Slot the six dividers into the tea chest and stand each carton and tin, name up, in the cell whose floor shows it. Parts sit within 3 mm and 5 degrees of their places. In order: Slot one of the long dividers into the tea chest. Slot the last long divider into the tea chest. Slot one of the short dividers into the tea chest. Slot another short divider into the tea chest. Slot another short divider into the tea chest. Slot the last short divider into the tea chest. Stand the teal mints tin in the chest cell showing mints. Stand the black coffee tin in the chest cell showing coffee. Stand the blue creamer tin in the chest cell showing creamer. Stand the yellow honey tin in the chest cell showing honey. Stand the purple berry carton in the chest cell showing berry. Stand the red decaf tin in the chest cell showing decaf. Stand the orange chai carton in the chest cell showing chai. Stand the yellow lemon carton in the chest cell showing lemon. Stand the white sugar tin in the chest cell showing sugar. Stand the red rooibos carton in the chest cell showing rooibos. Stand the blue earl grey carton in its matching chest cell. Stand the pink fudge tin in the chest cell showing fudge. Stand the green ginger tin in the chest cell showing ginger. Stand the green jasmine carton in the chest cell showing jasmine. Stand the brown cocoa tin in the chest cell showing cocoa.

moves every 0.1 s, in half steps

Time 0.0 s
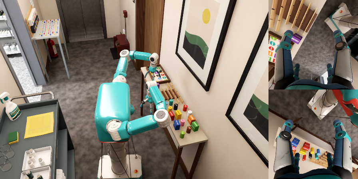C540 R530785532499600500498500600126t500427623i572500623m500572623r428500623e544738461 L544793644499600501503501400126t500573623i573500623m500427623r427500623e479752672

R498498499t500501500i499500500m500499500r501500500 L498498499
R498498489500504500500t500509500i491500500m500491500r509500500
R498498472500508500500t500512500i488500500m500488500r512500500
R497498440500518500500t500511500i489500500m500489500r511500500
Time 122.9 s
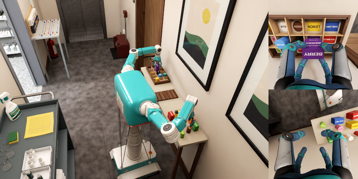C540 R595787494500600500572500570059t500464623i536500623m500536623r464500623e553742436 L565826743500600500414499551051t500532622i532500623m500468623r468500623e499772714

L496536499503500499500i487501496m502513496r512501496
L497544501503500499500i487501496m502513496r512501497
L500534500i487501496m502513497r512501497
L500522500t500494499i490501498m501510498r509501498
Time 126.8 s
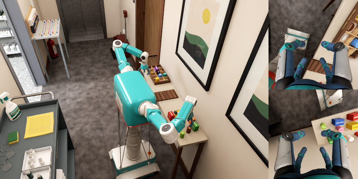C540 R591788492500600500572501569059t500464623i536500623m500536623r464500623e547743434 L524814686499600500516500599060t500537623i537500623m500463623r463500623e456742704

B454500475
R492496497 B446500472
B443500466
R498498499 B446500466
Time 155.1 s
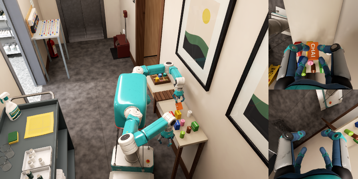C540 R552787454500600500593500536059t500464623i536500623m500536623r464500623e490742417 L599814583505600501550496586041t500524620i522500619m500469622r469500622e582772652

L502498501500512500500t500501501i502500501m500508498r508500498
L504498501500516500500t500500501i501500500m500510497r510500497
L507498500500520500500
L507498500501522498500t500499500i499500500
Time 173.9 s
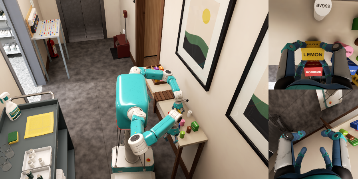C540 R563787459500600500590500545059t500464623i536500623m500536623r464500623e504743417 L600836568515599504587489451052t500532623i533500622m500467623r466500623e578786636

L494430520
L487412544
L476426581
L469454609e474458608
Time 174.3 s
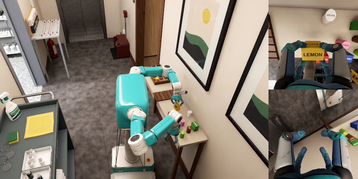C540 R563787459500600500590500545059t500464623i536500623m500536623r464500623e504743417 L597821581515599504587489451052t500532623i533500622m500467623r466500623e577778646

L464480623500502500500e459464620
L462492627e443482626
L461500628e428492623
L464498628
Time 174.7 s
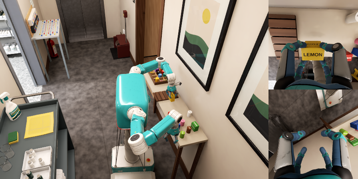C540 R563787459500600500589500545059t500464623i536500623m500536623r464500623e504742417 L588819609515599503586488451052t500532623i533500622m500467623r466500623e565772674

L464498628503500499500
L464498628
L464498628
L465498629
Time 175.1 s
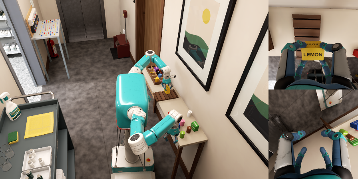C540 R562787459500600500589500545059t500464623i536500623m500536623r464500623e504742417 L581819634515599504586489450052t500532623i533500622m500467623r466500623e541767696

L464498628
L464498628500502500500
L464498628
L465496629
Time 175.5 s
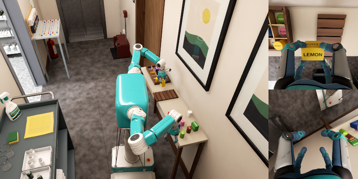C540 R562787459500600500589500545059t500464623i536500623m500536623r464500623e504742417 L573819662515599503586488450052t500532623i533500622m500467623r466500623e510753705

L465496629
L465498629
L464498628502502501500
L464498628e456472480
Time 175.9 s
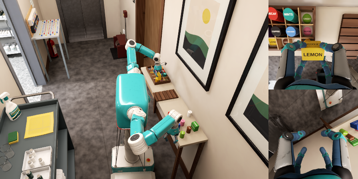C540 R562787459500600500589500545059t500464623i536500623m500536623r464500623e504742417 L564819694515599503586489450052t500532623i533500622m500467623r466500623e491739699

L465498629e466486486
L466498627
L465498626
L464502623
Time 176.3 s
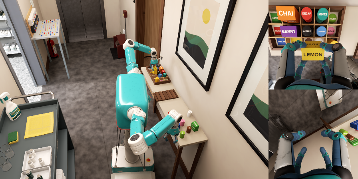C540 R562787459500600500589500545059t500464623i536500623m500536623r464500623e504742417 L556819722515599503586489450052t500532623i533500622m500467623r466500623e486737697

L469512612503502499500
L475522594
L482526558
L492524526t500491498m499513497
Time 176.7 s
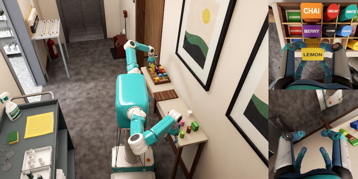C540 R562787459500600500589500545059t500464623i536500623m500536623r464500623e504742417 L551824739515599504585489449052t500532623i533500622m500467623r466500623e489740700

L497514508m499513497
Lm499513497
Lm499513496
Lm499513496
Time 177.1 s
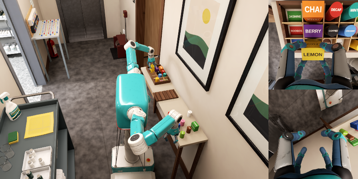C540 R562787459500600500590500545059t500464623i536500623m500536623r464500623e504742417 L551826740515599504585489449052t500532623i533500622m500467623r466500623e490741700

Lm499513496
Lm499513496
Lm498513496
L500498500498500499500m498513496
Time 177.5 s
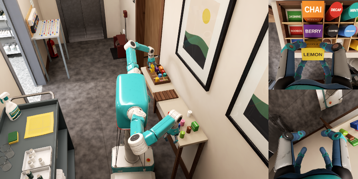C540 R562787459500600500590500545059t500464623i536500623m500536623r464500623e504742417 L551826740515599504585489449051t500532623i533500622m500467623r466500623e490741700

Lm498513496
Lm498513496
L498500499m498513496
L501508498499500502500m498513496
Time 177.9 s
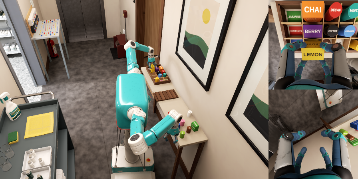C540 R562787459500600500589500545059t500464623i536500623m500536623r464500623e504742417 L551826740515599504585489449051t500532623i533500622m500467623r466500623e490741700

L501522498497498505500m498512496
L500536500497498505500m498512496
L500542500m498513497
L500534500m498513497
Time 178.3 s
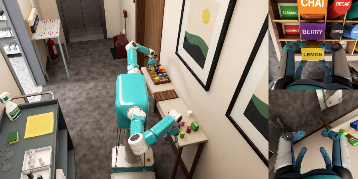C540 R562787459500600500589500545059t500464623i536500623m500536623r464500623e504742417 L551834740513599502586490450052t500532623i533500622m500467623r466500623e493745702

L499520502t500493498i491500498m499510498r510500498
L500508500t500498499i497500499m500503499r503500499
L498502499t500501500i501500500m500499500r499500500
L498500499t500502500i502500500m500498500r498500500
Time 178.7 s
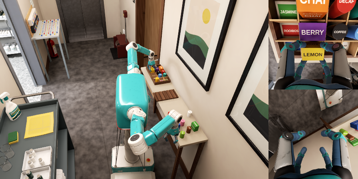C540 R562787459500600500590500545059t500464623i536500623m500536623r464500623e504742417 L551836740513599502586490450055t500534623i534500623m500465623r465500623e494746703

Lt500503500i503500500m500497500r497500500
Lt500503500i503500500m500497500r497500500
hold
hold
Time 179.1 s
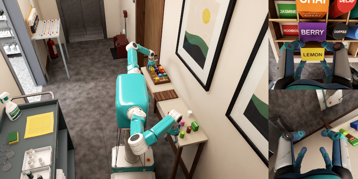C540 R562787459500600500590500545059t500464623i536500623m500536623r464500623e504742417 L551836740513599502586490450060t500537623i537500623m500463623r462500623e494746703

Lt500502500m500501500r501500500
Lm500500501r500500501
Lt500501500r500500501
Lm500499500
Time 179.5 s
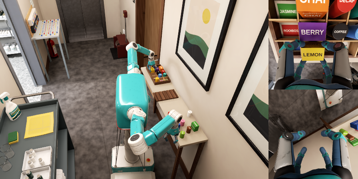C540 R562787459500600500590500545059t500464623i536500623m500536623r464500623e504742417 L551836740513599502586490450062t500538623i537500623m500462623r462500624e494746703

Li501500501
L500494500
L499480497r500500499
L503464485500498500500
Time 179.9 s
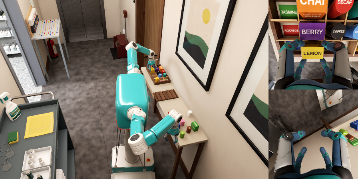C540 R562787459500600500590500545059t500464623i536500623m500536623r464500623e504742417 L551834739513599502586490450062t500538623i538500623m500462623r462500623e494745702

L511454452497490501500
L518454413497480501500t500496500i495500500m500504500r504500500
L525468389497474501500t500495500m500505500r505500500
L527486375496470499500t500495500i495500500e488488492
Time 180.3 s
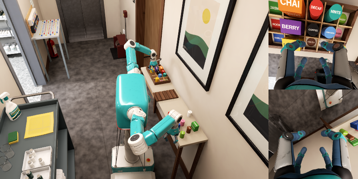C540 R562787459500600500590500545059t500464623i536500623m500536623r464500623e504742417 L556826719512599502593489464056t500534623i535500624m500465623r465500623e490739699

L530496371494468498500t500499500i498500499m500501500r501500500
L534496373494466498500t500495499i492500498m500507499r507500499
L538498373496466499500t500499500i498500500m500502500r502500500
L542498374496466499500t500497499i495500499m500504499r504500499
